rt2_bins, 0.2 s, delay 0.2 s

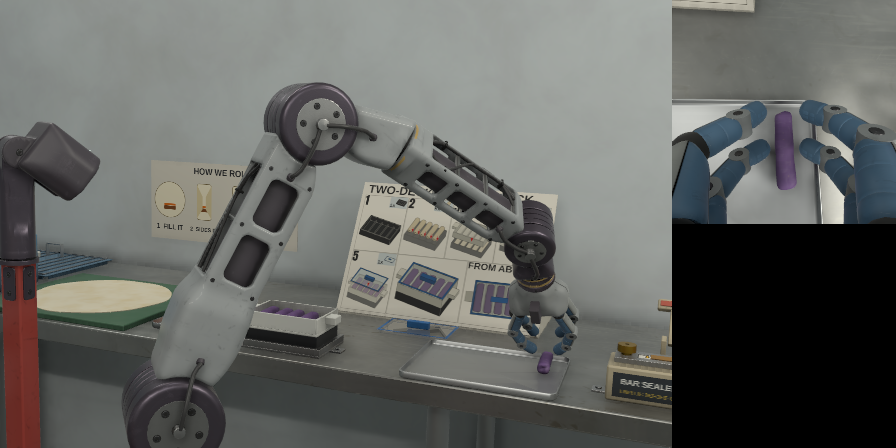R 820 -409 53, 61 -6 -79, 2 -100 9, 26, tips 18 -21 147, 18 21 147, -18 21 147, -18 -21 147. Base. Camera -554 -595 432, 91 38 -14, 39 -92 3

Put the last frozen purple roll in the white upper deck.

0 128 128 124 128 128 129 203 128 128 128 128 128 128 128 128 128 128 128 128 128 128 128
